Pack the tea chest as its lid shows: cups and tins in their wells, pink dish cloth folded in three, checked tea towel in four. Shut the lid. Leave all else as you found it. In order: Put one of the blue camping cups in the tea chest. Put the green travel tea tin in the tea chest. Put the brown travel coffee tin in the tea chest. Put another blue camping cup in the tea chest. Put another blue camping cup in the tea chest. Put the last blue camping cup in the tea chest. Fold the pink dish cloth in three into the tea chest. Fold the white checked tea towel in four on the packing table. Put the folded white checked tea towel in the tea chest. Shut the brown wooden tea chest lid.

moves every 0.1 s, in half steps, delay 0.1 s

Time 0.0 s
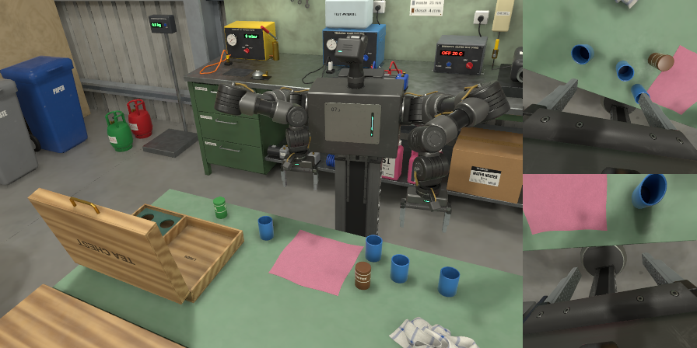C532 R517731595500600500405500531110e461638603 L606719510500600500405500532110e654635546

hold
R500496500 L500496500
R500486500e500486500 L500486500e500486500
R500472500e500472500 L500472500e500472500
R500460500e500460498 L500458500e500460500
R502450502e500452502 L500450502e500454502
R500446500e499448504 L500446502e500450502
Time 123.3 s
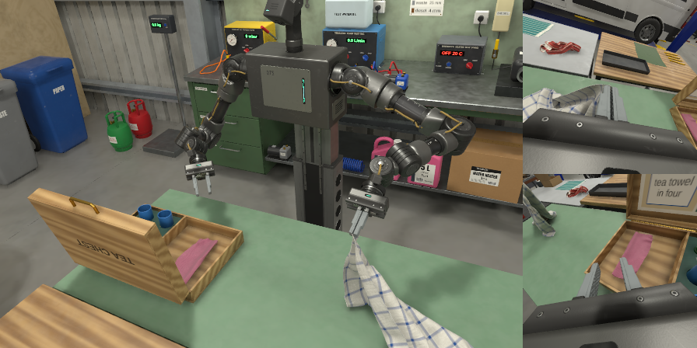C532 R425726588517549415402500480036e417720703 L546693481449539423416496554002e641668560

L445404552470516517500
L442404554470516517500
L436408557479522514500
L431412560488530510500
L427420561495536507500
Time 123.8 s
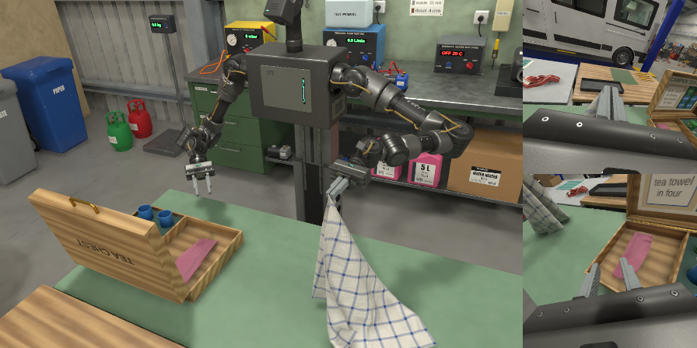C532 R425726588517549415402500480036e417720703 L530666496433511427427499568002e639670559

L426422565497538505500
L424424566499540504500
L424428564499540504500
L422428564499540504500
L424428564499540504500
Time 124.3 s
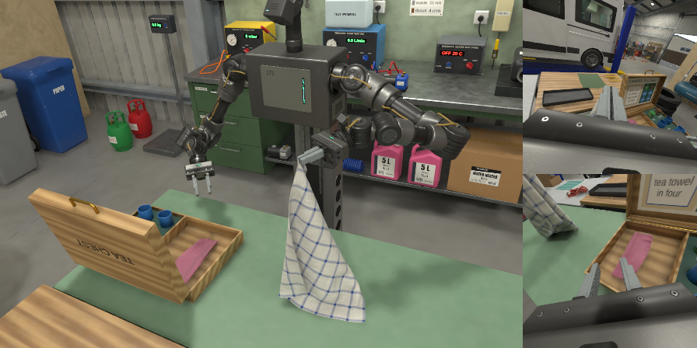C532 R425726588517549415402500480036e417720703 L512649510414506450449499586002e632667551

L424426566499540504500
L426426567499540504500
L425426569499540504500
L428426567499540504500
L428428567499538504500
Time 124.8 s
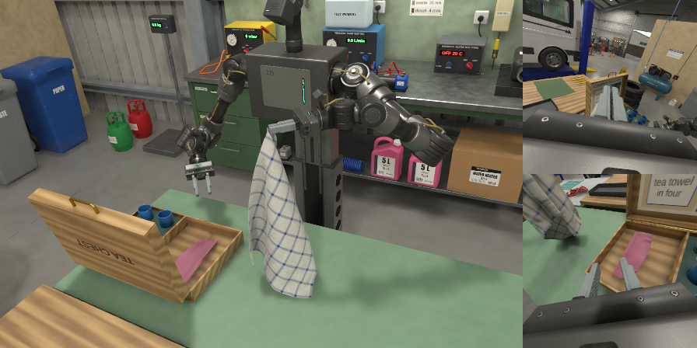C532 R425726588517549415402500480036e417720703 L491629528401503485485498599002e609662535

L428426567499538504500
L429426568499538506500
L430426566499538506500
L431426568499540506500
L437430563499536504500
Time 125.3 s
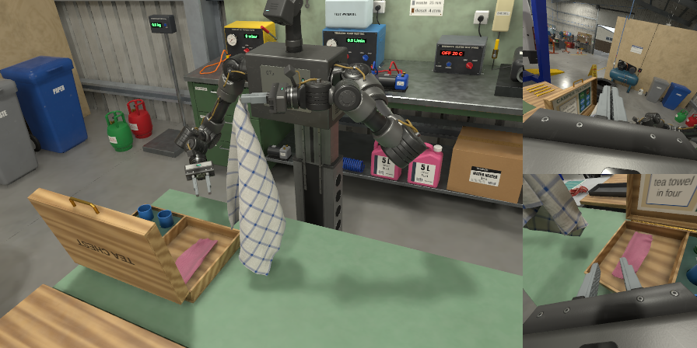C532 R425726588517549415402500480036e417720703 L475613543401499515515499599002e589656528

L459456541500524502500
L484482517
hold
hold
hold
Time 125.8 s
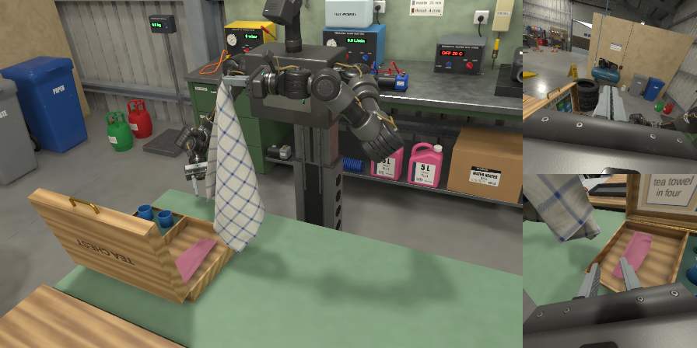C532 R425726588517549415402500480036e417720703 L466603552405498532532500595002e575650526

hold
hold
L498498502
hold
hold
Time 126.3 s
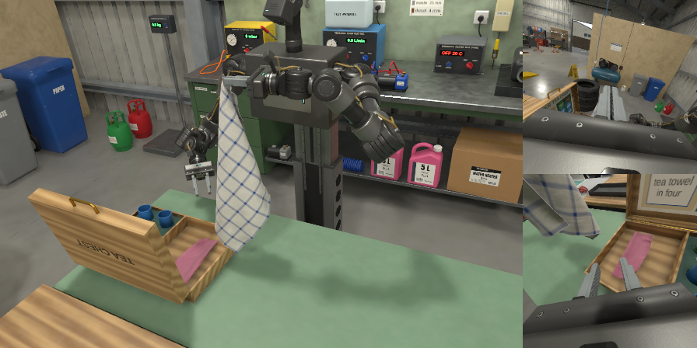C532 R425726588517549415402500480036e417720703 L466603552405498532532500595002e575650526

hold
hold
hold
hold
B500500505
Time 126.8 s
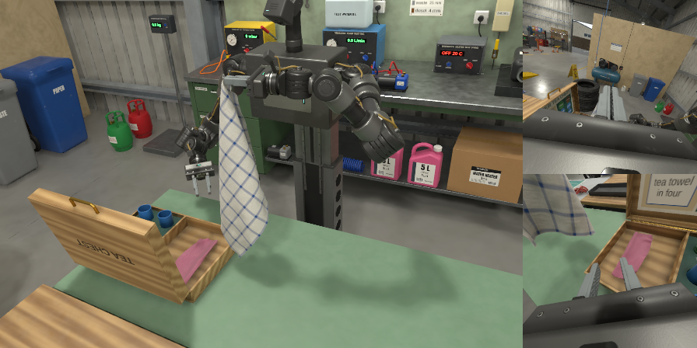C532 R425726588517549415402500480036e417720703 L466603552405498532532500595002e575650526

B500500516
B500500531
R503500496 L504500499 B500500546
L507500497 B500500559
R505498497 B500500569
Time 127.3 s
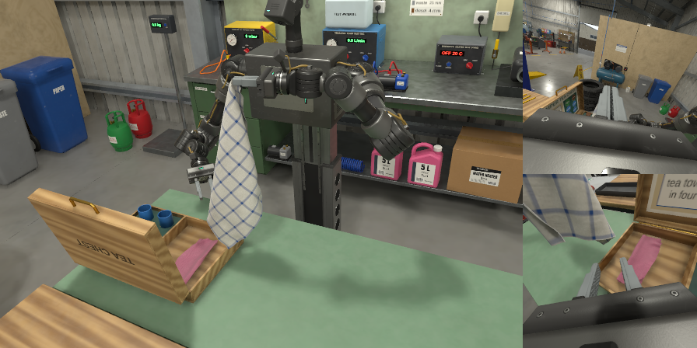C532 R431726581524549416404500473036e415720694 L474603548403498525525500597002e585650530

B500500575
B500500578
L502498502 B500500577
B500500574
B500500568
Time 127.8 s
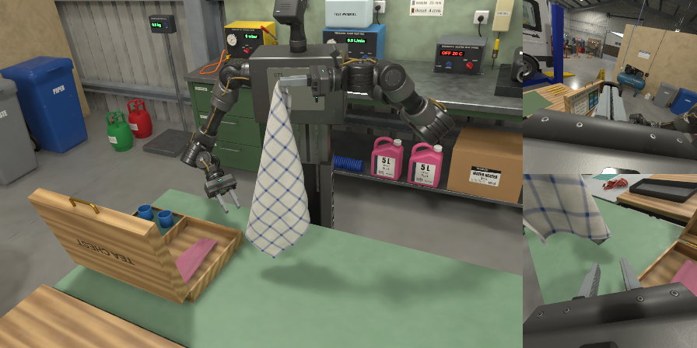C532 R461726556547549426415500447036e413720657 L513603537400498496496500600002e626650555

B500500558
B500500546
L496500501 B500500532
R496500501 L494500501 B500500517
hold
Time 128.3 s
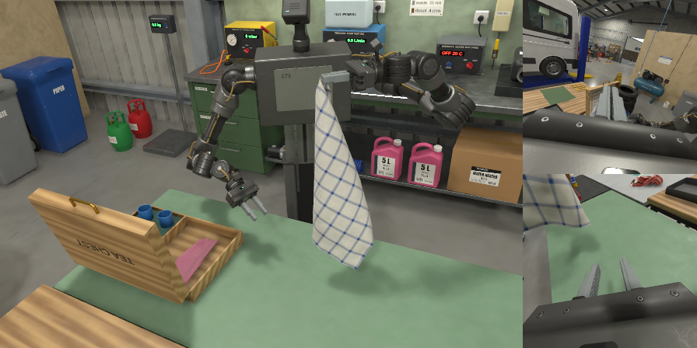C532 R481726547558549435425500433036e416720641 L535603537402497479479500598002e641650570

R496500501 L494500499
hold
hold
hold
hold
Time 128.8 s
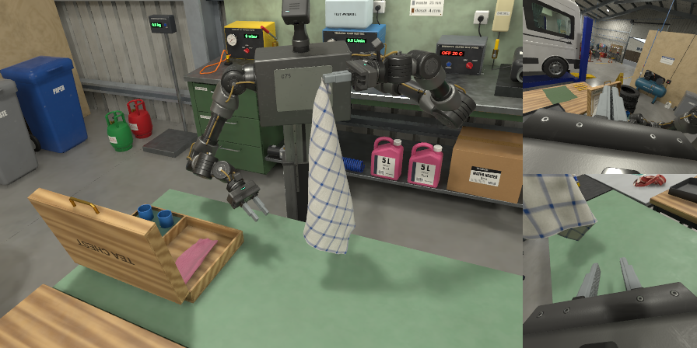C532 R482726547559549436426500433036e416720640 L535603537402498479479500598002e642650571

hold
hold
hold
hold
hold
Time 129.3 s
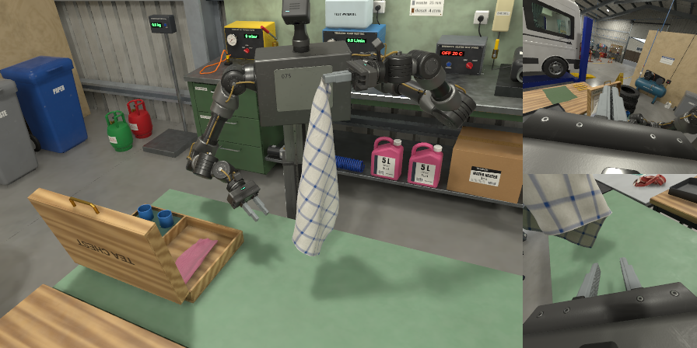C532 R482726547559549436426500433036e416720640 L535603537402498479479500598002e642650571

hold
hold
hold
hold
hold
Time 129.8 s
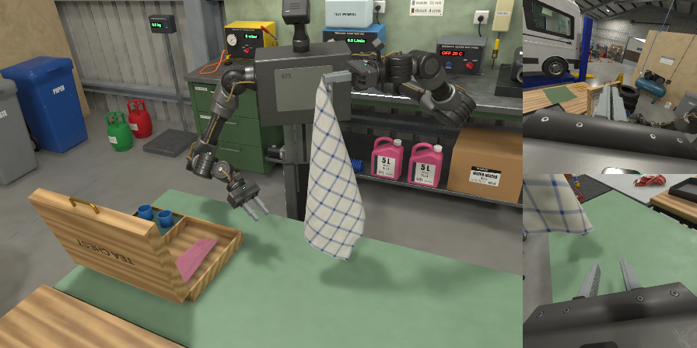C532 R482726547559549436426500433036e416720640 L535603537402498479479500598002e642650571

hold
hold
hold
hold
hold
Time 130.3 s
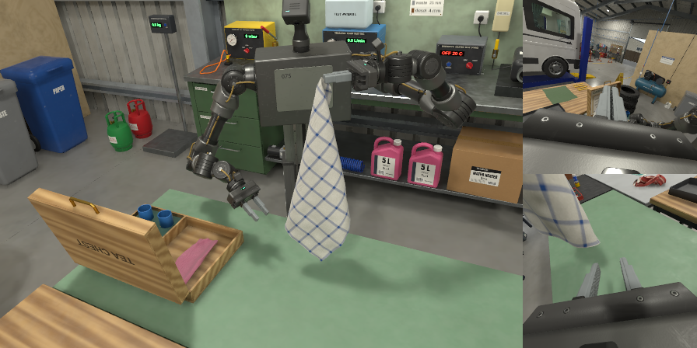C532 R482726547559549436426500433036e416720640 L535603537402498479479500598002e642650571

hold
hold
hold
hold
hold
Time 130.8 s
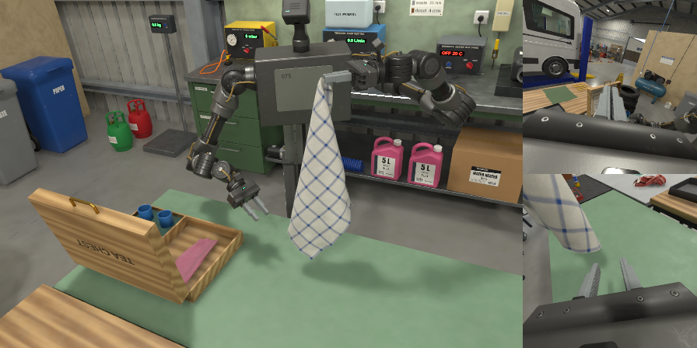C532 R482726547559549436426500433036e416720640 L535603537402498479479500598002e642650571

hold
hold
hold
hold
hold
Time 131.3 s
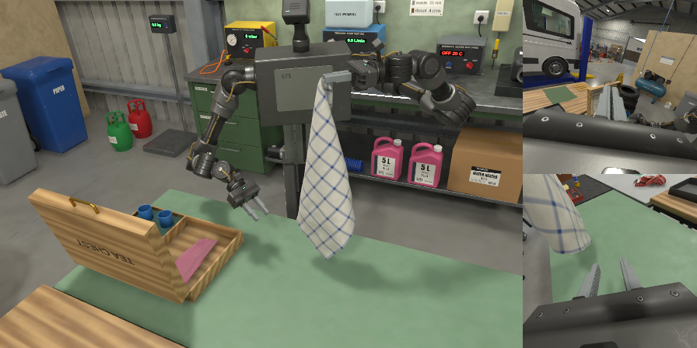C532 R482726547559549436426500433036e416720640 L535603537402498479479500598002e642650571

hold
hold
hold
hold
hold
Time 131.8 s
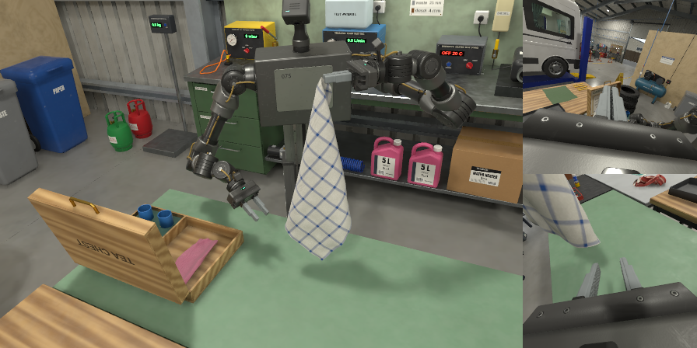C532 R482726547559549436426500433036e416720640 L535603537402498479479500598002e642650571

hold
hold
hold
hold
hold
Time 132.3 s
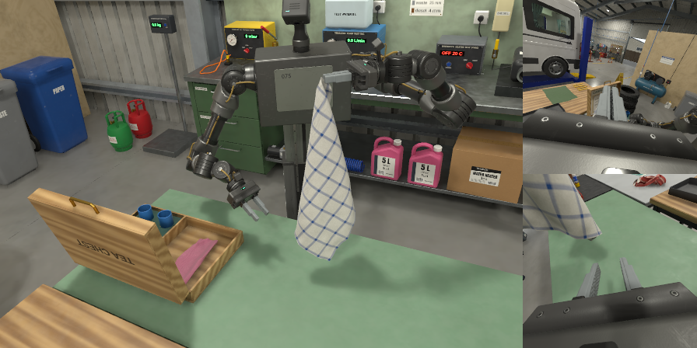C532 R482726547559549436426500433036e416720640 L535603537402498479479500598002e642650571

hold
hold
hold
hold
hold
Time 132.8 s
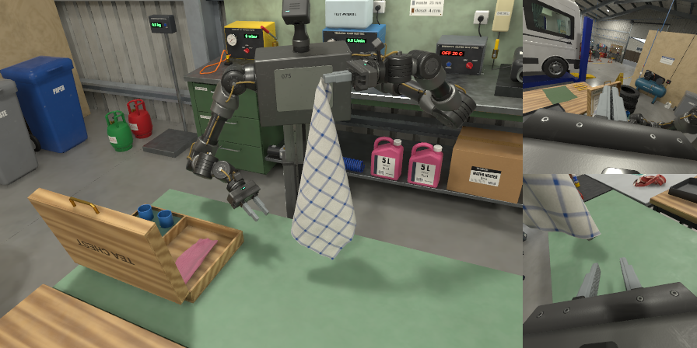C532 R482726547559549436426500433036e416720640 L535603537402498479479500598002e642650571

hold
hold
hold
hold
hold
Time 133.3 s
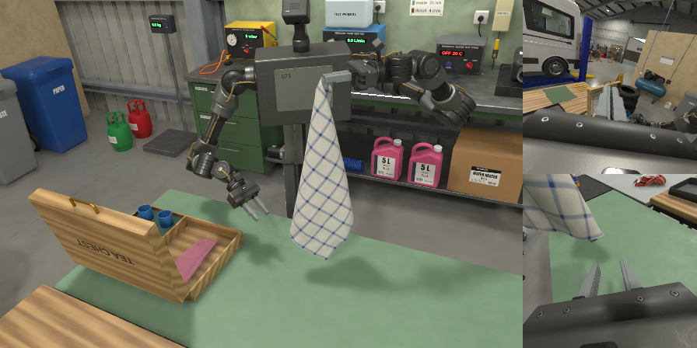C532 R482726547559549436426500433036e416720640 L535603537402498479479500598002e642650571

hold
hold
hold
hold
hold
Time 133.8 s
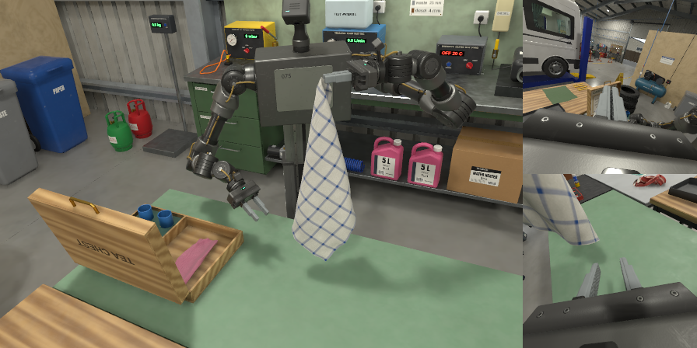C532 R482726547559549436426500433036e416720640 L535603537402498479479500598002e642650571

hold
hold
hold
hold
hold
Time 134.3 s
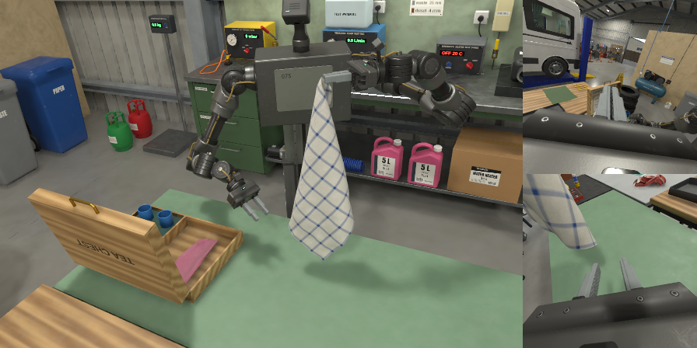C532 R482726547559549436426500433036e416720640 L535603537402498479479500598002e642650571

hold
hold
hold
hold
hold
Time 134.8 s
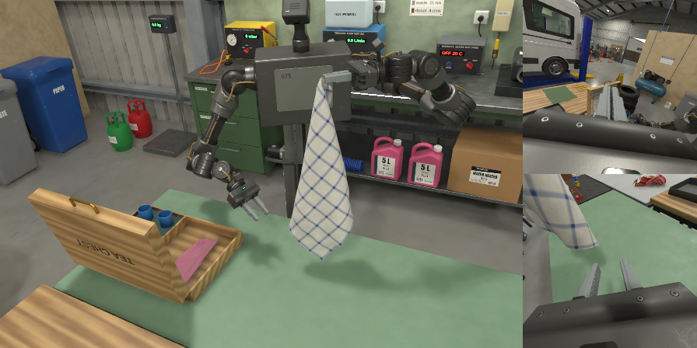C532 R482726547559549436426500433036e416720640 L535603537402498479479500598002e642650571

hold
hold
hold
hold
hold
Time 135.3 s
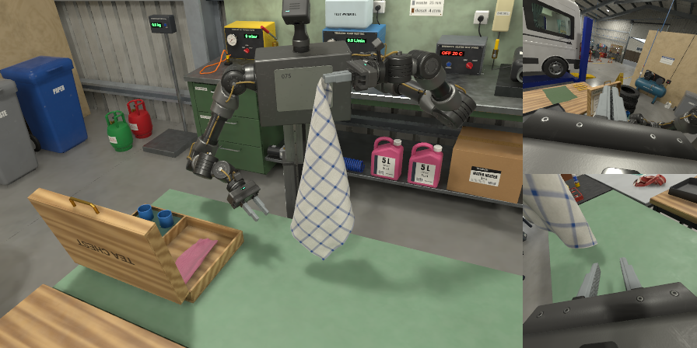C532 R482726547559549436426500433036e416720640 L535603537402498479479500598002e642650571

hold
hold
hold
hold
hold
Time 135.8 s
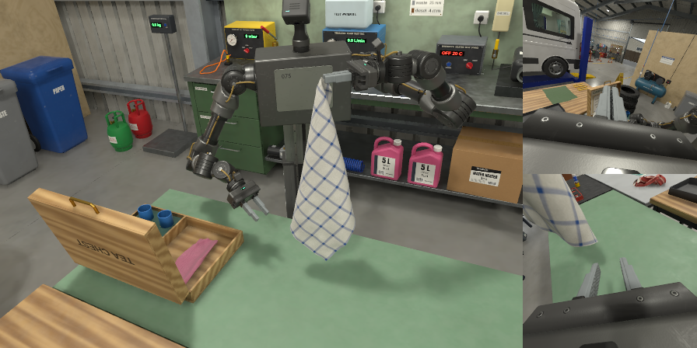C532 R482726547559549436426500433036e416720640 L535603537402498479479500598002e642650571

hold
hold
hold
hold
hold
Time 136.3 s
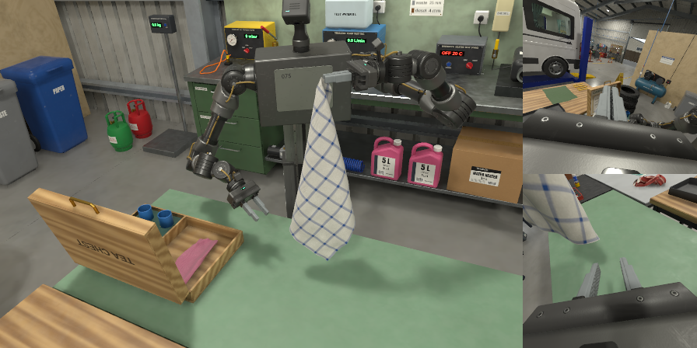C532 R482726547559549436426500433036e416720640 L535603537402498479479500598002e642650571

hold
hold
hold
hold
hold
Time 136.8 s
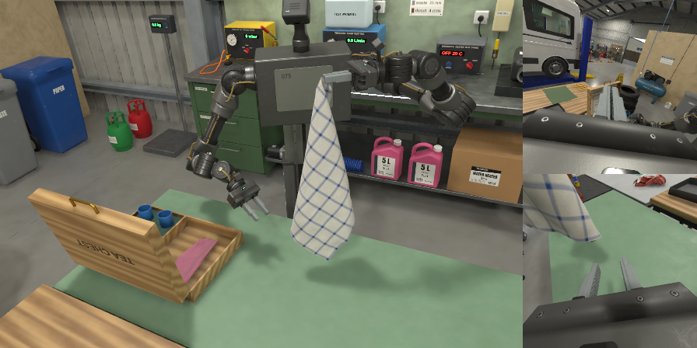C532 R482726547559549436426500433036e416720640 L535603537402498479479500598002e642650571

hold
hold
hold
hold
R530528482498484498540
R563558462495470493540
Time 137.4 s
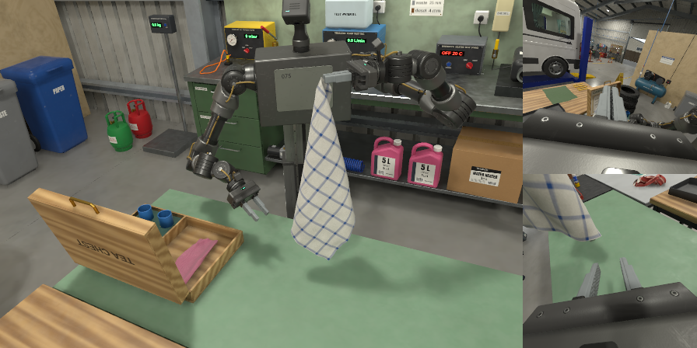C532 R482726547559549436426500433036e416720640 L535603537402498479479500598002e642650571

R581574451494462491540
R581576451494462491539
R579576452493460493500
R578574454493460493500
R582568457496460491500
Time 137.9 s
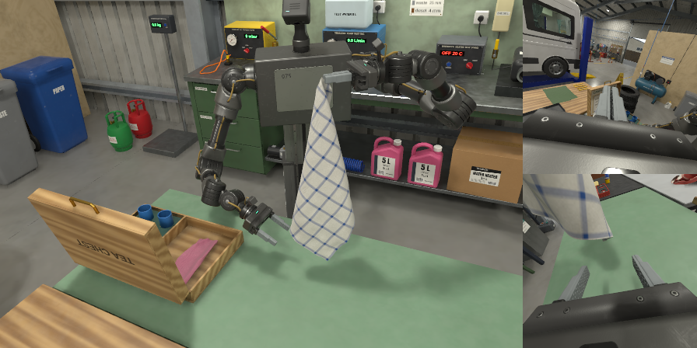C532 R500743536579542455450501414080e428722626 L536603536402498478478500598002e642650571

R586564458496464491500
R594552458497478495500
R602542461
R602524467
R595508472
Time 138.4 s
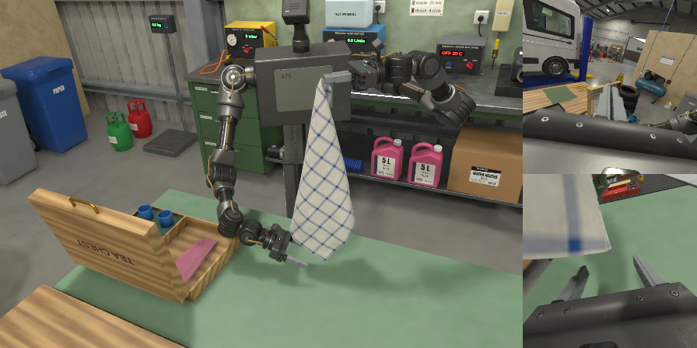C532 R522757525590535474472500404080e445715601 L535603536402498478478500598002e642650571

R576486476
R554474484
R526478491
R509490498
R500498500
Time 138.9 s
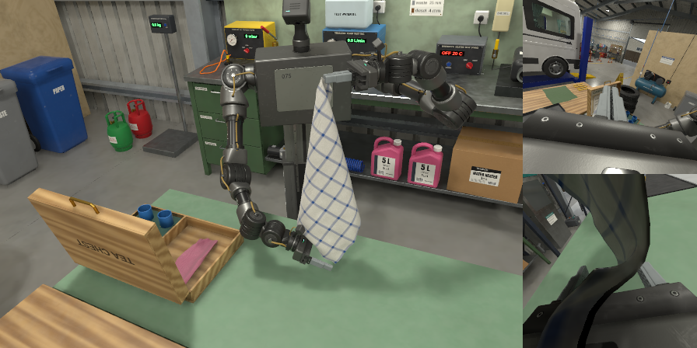C532 R540755520589536473471500404080e457712594 L536603537402498479479500598002e642650571

hold
hold
hold
hold
hold
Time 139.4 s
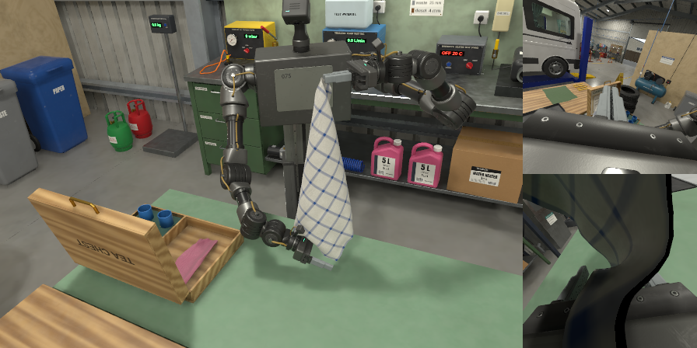C532 R540755520589536473471500404080e457712594 L536603537402498479479500598002e642650571

hold
hold
R500500500500498500460
R500500500500498500460
R500498500500500500460
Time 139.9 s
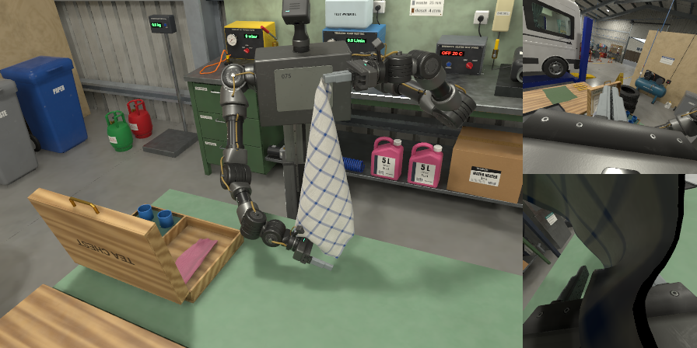C532 R540755520589536474472500404080e457712594 L535603537402498479479500598002e642650571

R500500500500500500460
R500500500500500500460
R500500500500500500460
hold
hold
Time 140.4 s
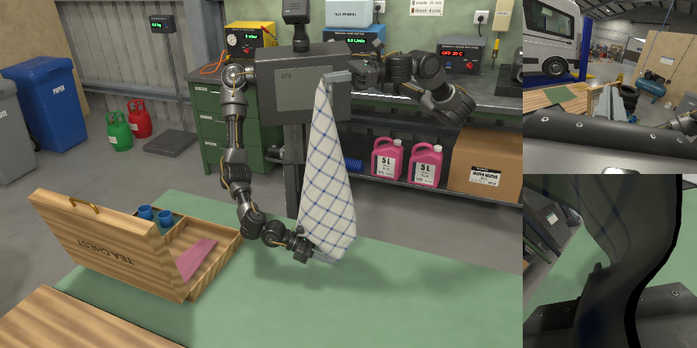C532 R540755520590536474472500404019e457712594 L535603537402498479479500598002e642650571

hold
hold
hold
hold
hold
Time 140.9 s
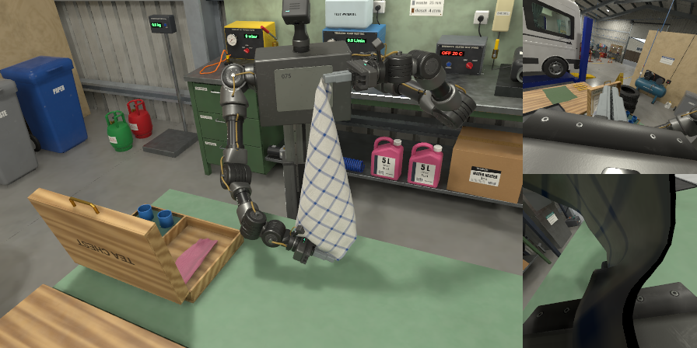C532 R540755520590536474472500404002e457712594 L535603537402498479479500598002e642650571

hold
hold
hold
hold
hold
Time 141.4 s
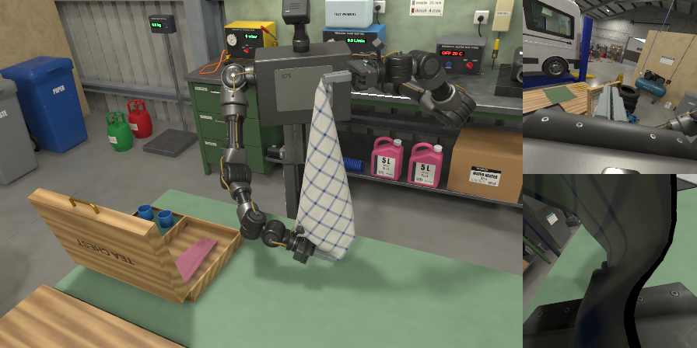C532 R540755520589536474472500404002e457712594 L535603537402498479479500598002e642650571

hold
R506490499496500487528
R515482497493500474500
R519480496490500467500
R518480493490500469500
R511486496494500480500
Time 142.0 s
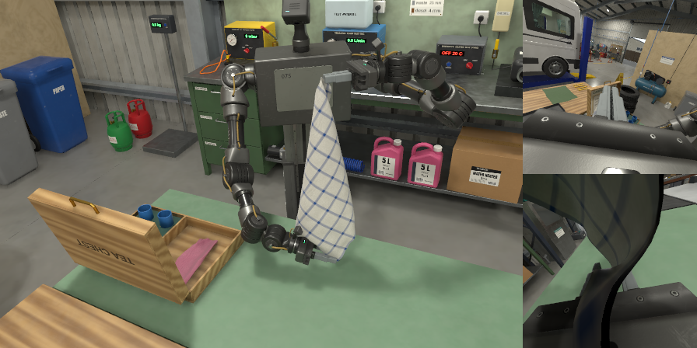C532 R543752519594519473472500404030e460711592 L535603537402498479479500598002e642650571

hold
hold
hold
hold
hold
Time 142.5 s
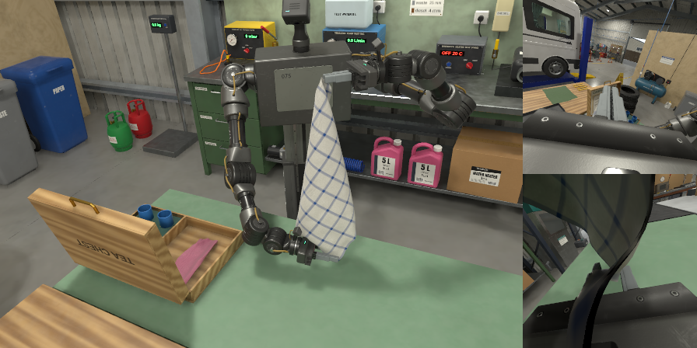C532 R544750519595513472472500404030e462709590 L535603537402498479479500598002e642650571

hold
hold
hold
hold
hold
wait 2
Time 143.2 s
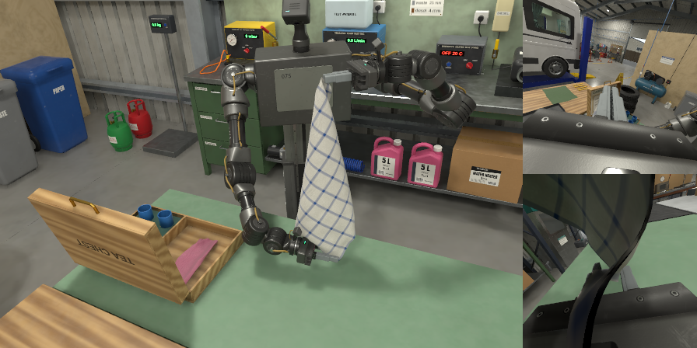C532 R544750519595513472472500404030e462709590 L535603537402498479479500598002e642650571

hold
hold
R504508499
R506514499
R504512499
hold
